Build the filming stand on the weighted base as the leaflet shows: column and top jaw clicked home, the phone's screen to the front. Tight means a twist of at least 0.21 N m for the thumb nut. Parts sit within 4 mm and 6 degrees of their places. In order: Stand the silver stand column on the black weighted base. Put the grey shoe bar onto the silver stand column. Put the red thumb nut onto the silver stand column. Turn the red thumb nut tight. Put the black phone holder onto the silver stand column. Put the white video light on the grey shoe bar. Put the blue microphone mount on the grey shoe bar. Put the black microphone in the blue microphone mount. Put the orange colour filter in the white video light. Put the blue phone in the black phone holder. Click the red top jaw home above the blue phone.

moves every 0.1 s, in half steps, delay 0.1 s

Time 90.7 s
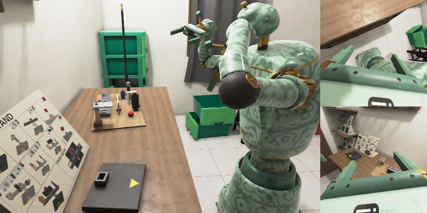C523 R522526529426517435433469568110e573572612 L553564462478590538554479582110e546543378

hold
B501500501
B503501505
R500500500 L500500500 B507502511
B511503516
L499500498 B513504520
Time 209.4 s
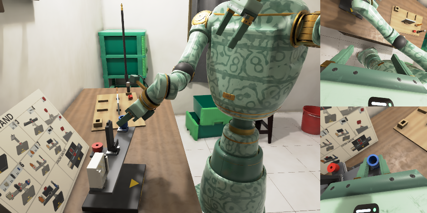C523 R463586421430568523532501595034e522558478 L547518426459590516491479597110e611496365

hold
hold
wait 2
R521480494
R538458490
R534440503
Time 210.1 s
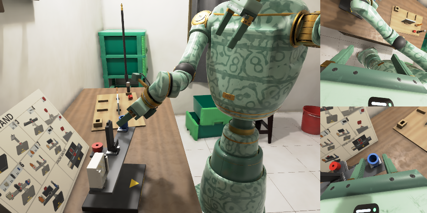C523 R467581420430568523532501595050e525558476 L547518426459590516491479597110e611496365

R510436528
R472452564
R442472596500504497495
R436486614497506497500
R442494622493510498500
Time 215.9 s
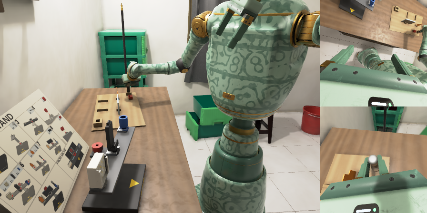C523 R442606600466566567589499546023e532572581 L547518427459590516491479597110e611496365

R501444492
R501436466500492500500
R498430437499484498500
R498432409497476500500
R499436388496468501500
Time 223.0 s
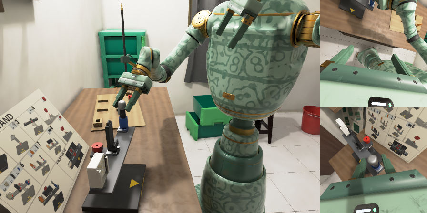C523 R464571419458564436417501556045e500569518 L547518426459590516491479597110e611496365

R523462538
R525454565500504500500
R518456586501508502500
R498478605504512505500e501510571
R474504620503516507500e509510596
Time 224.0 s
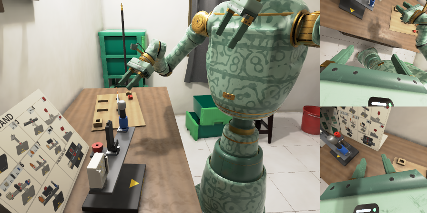C523 R457570475432558456438486577045e506570561 L547518426459590516491479597110e611496365

R464532627511530514500e540474596
R467534627512528508500e540466591
R468534629511526504500e539460587
R471536629509526498500e539454579
R474538627505524491500e542452571
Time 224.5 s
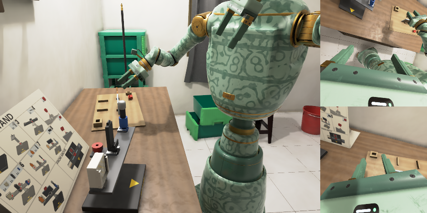C523 R449578505422558476457477587045e516559586 L547518426459590516491479597110e611496365

R475536628501522486500e549452566
R478536629497520484500e554458557
R479536626493518482500e556464547
R479538626492516481500e556468540
R482536623489514483500e551470531
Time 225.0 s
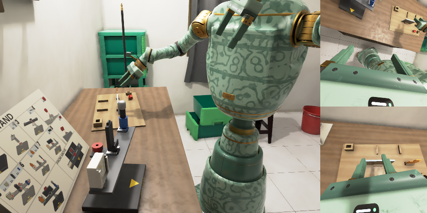C523 R443588539429569486469487594045e531548600 L547518426459590516491479597110e611496365

R483534625487512484500e544470526
R482532623488512489500e535472521
R480530622491510492500e521472516
R482528610493508495500e510474512
R482526595497508497500e501482507
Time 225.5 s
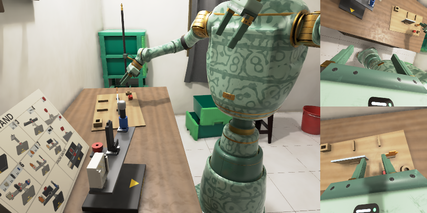C523 R437597571435574484477501597045e539540606 L547518427459590516491479597110e611496365

R484524572
R488520549
R495512522
R498502507
R500498500
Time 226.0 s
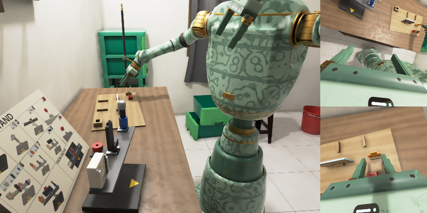C523 R434602583435575486479501598045e537538607 L547518427459590516491479597110e611496365

hold
hold
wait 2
R487512497
R474526493
R468532492501502502500
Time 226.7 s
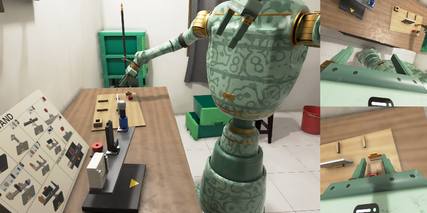C523 R431604582435575486479501598045e534539605 L547518426459590516491479597110e611496365

R469532494
R478524495
R485514497
R494506499
hold
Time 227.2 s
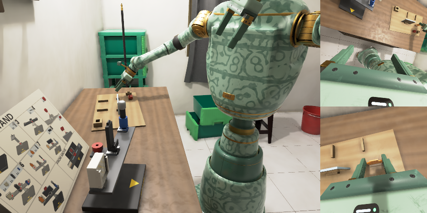C523 R425610581434574487480500598045e527541603 L547518426459590516491479597110e611496365

hold
R500500500500500500460
R500500500500500500460
R500498500500500500460
R501498502500500500477
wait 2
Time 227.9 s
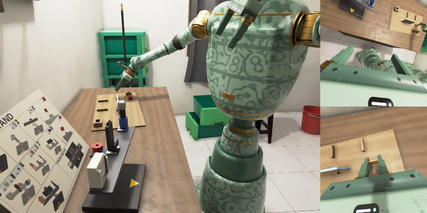C523 R426610581434574487480500598023e527541603 L547518426459590516491479597110e611496365

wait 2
R502470499
R500438500
R500414500e517476515
R499402498e522488511
R499410498e518506503
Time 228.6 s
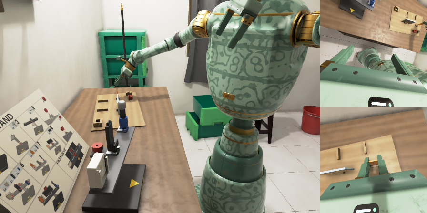C523 R426593581434574487480500598023e531537605 L547518426459590516491479597110e611496365

R498426501e513518497
R498458501e505514496
hold
hold
hold
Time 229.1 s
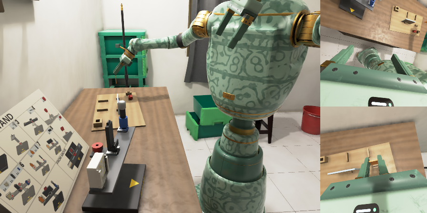C523 R426583581434574487480500598023e532539605 L547518426459590516491479597110e611496365

hold
B503504500
B508511500
B513518500
B518525500
B523531500
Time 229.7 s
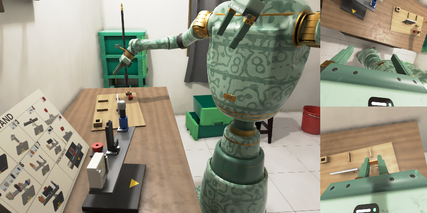C523 R426583574434574486480500598023e533539596 L547518420459590516491479597110e611496356

B527536500
B529540500
B530542500
B531543500
B531542500
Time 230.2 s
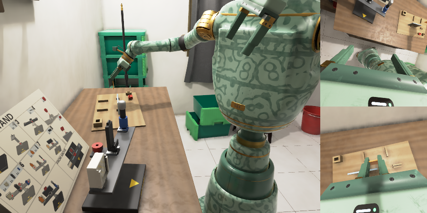C523 R427583548434574487480500598023e534539569 L549518393459590516491479597110e613496329

B529539500
B526535500
B522530500
B517524500
B512517500
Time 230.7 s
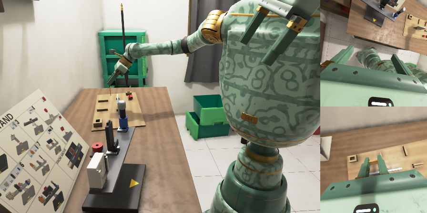C523 R428583524434574487480500598023e535539547 L550518369459590516491479597110e614496307

B507509500
hold
hold
hold
hold
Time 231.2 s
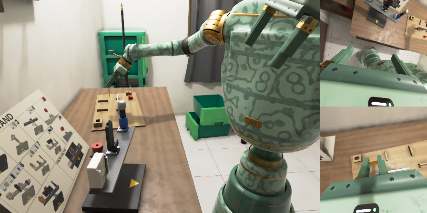C523 R429583520434574487480500598023e535539544 L550518366459590516491479597110e614496304

hold
hold
hold
R499488483
R497476461
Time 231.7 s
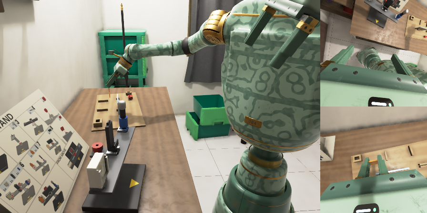C523 R429583519434574486480500598023e535539544 L550518366459590516491479597110e614496304

R495472434498502501500
R495472411495502504500
R490468390493502511500
R489464375491502518500
R486462369489502524500
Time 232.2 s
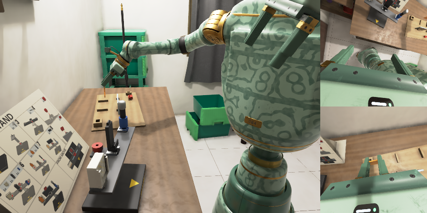C523 R426574493429569485482503598023e526537542 L550518366459590516491479597110e614496305

R486460369484500528500
R488458368478498530500
R491458365476496530500e449524459
R494458366474494529500e451538450
R497458366472492523500e457556437
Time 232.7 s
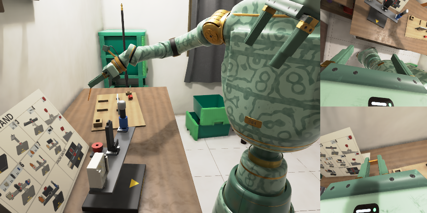C523 R424564461415547476480514597023e512542532 L550518366459590516491479597110e614496305

R499460366473492514500e460568422
R504462365475492505500e458566408
R509464366481492495500e455556394
R514468365486492486500e452546381
R519472368494496477500e450532363
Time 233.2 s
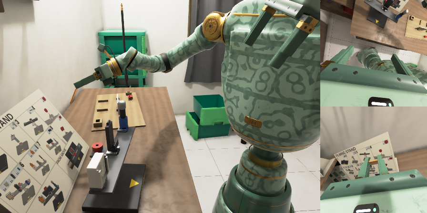C523 R424554425414535463474532591023e500558505 L550518366459590516491479597110e614496305

R526474373503500469500e453516345
R534476374512504464500e461498323
R541480376519508466500e478482314
R549482380526510469500
R557484386530514473500
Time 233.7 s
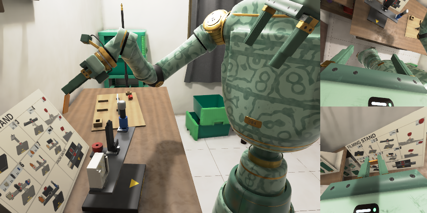C523 R433548391427562470487530594023e492556458 L550518366459590516491479597110e614496305

R567486392530516480500
R576492397530516486500
R582502405526514494500
R587512414520510499500
R582528430514508501500
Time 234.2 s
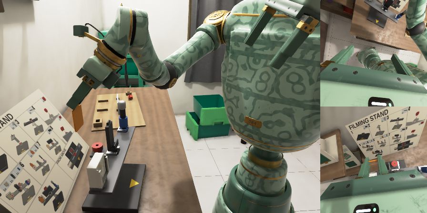C523 R455547360435576500504503600023e506544420 L550518365459590516491479597110e614496305

R568540450508506504500
R538546471503502503500
R510542490
R497528500
hold
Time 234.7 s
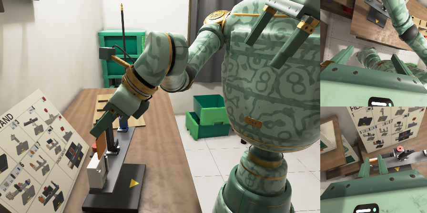C523 R464557353434575505506499600023e512545416 L550518366459590516491479597110e614496305

hold
R501498502
hold
hold
hold
hold
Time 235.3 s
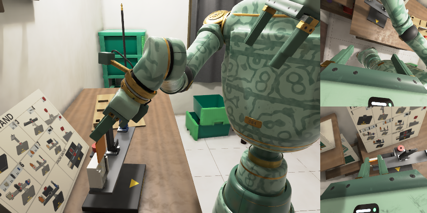C523 R463558353434575504506499600023e512545416 L550518366459590516491479597110e614496305

R500502500
R498506501497500500500
R498508501
R501510502497500500500
R498510501
R496506501
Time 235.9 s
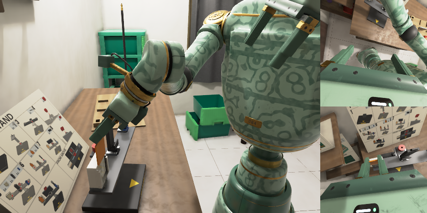C523 R463560353434575503506501600023e512547418 L550518366459590516491479597110e614496305

R496506501
R496508501
R498510501
R500510500
R501510502
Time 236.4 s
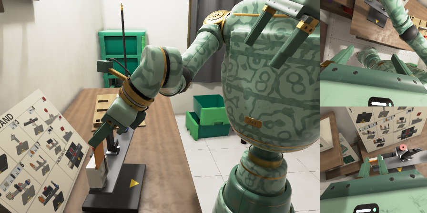C523 R462563353434575503506501600023e511547418 L550518366459590516491479597110e614496305

R501508502
R501510502
R503510500
R503510500
R501510502
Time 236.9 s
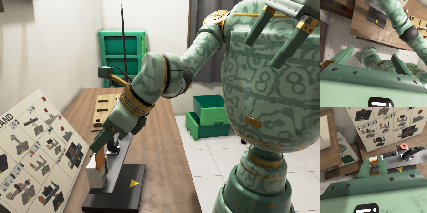C523 R462566353434575503506501600023e511548419 L550518366459590516491479597110e614496305

R501512502
R500510500
R500510500
R500510500
R501510502
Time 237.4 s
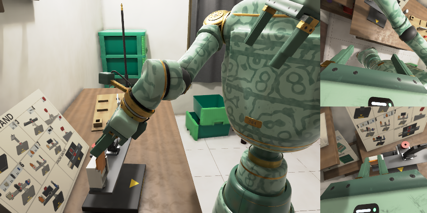C523 R462569353434575503506501600023e511549420 L550518366459590516491479597110e614496305

R501510502
R500510500
R500510500
R500508500
R501510502
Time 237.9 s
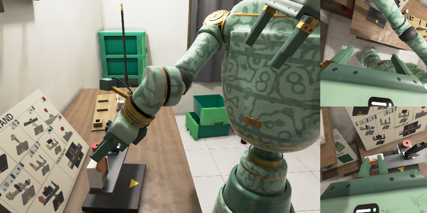C523 R462572353434575503506501600023e511550420 L550518366459590516491479597110e614496305

R501510502
R500510500
R500500500
hold
hold
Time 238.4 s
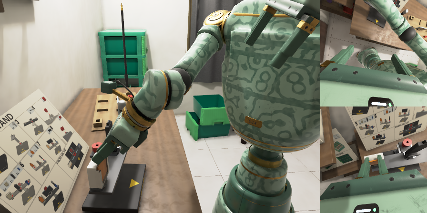C523 R463573353434575503506501600023e511550420 L550518366459590516491479597110e614496305

hold
hold
hold
R500500500500500500521
hold
hold
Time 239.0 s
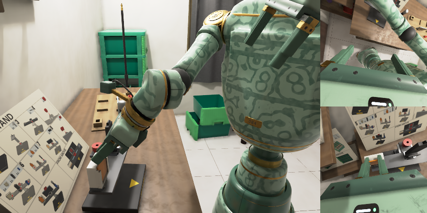C523 R462573353434575503506501600044e511550420 L550518366459590516491479597110e614496305

R501498502
hold
hold
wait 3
R518478500
R533456502
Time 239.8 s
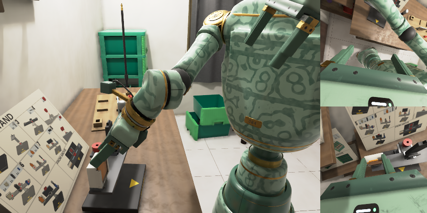C523 R465570353434575503506502600044e512551420 L550518366459590516491479597110e614496305

R526446513
R501446530
R461464557
R426486581500502500480
R412500592502504499500
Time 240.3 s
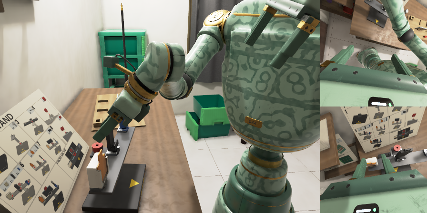C523 R456561367434575503506502600024e510555425 L550518366459590516491479597110e614496304

R416506597500506497500
R424510600497512497500
R428514605493516495500e461514573
R434518606491518495500
R439520609487520497500
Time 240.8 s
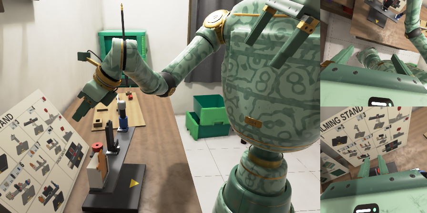C523 R438564392438578506517506598024e499559445 L550518366459590516491479597110e614496304

R445520609483520498500
R450522610482522500500
R456524613483522501500
R461526617483524501500
R466526620483526501500
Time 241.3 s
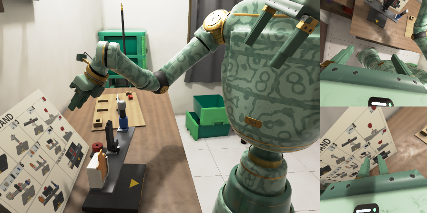C523 R424571422439579506537522590024e496564469 L550518366459590516491479597110e614496304

R472528621483526498500
R480528622486528496500
R486530622488530492500
R493530624491530486500
R501530625493532482500
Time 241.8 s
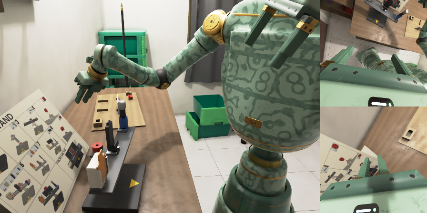C523 R419579456447584510561530574024e500566489 L550518366459590516491479597110e614496304

R509532625492532478500
R514532622491532474500
R520530620490532469500
R526528621489530468500
R532528618489530470500e502490524
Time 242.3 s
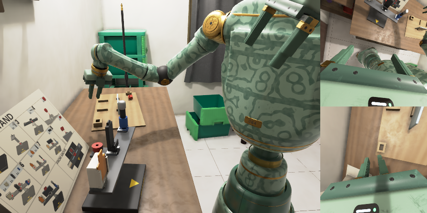C523 R423588489473595513585517550024e502564499 L550518366459590516491479597110e614496304

R538528619487528472500e504490527
R544528614487526474500
R546528610485524479500
R545526600487522484500
R543526584491518489500
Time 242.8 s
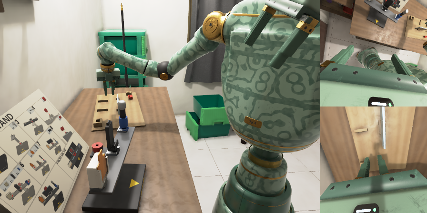C523 R434596519496600503596503527024e505562509 L550518366459590516491479597110e614496304

R534526560495512494500
R523522538497506497500
R514512520
R505504506500502500500
hold
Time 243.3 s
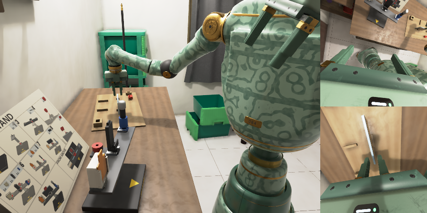C523 R439601529499600499598501520024e509562513 L550518366459590516491479597110e614496304

hold
hold
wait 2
R499518498
R496538498
R496548498
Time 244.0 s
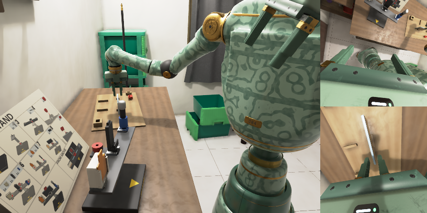C523 R439604529500600500598500520024e509562513 L550518366459590516491479597110e614496305

R499546498
R500536500
R500524500
R502512499
hold
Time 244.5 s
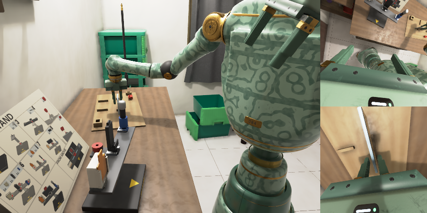C523 R438613528500600500598500520024e509563512 L550518366459590516491479597110e614496305

hold
R501498502500500500476
hold
R500500500
hold
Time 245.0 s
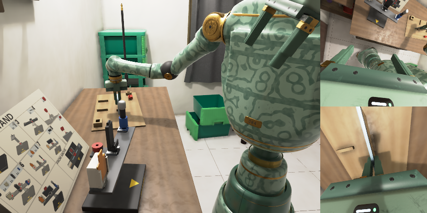C523 R438614528500600500598500520007e509563512 L550518366459590516491479597110e614496305

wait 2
R500482500
R499462498
R495444494500500503500e489496493
R489434483
R476424461497502505500
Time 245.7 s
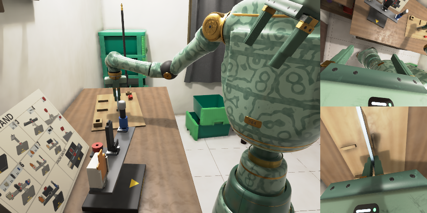C523 R438605527498600499598502520007e508562511 L550518366459590516491479597110e614496305

R465416438492504512500
R466412417487504519500e484492493
R473414403482504522500e501482527
R487418395475504523500e515480544
R499420388466504525500e517494527
